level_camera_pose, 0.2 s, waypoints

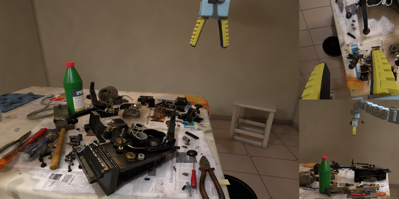R 197 26 629, -4 100 3, -100 -4 9, 78. Base. Camera 380, 0 32 95, 100 0 0
R549506407496600503400496509078 B500500500

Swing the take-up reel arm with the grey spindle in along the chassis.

R547516406490599510405488529038
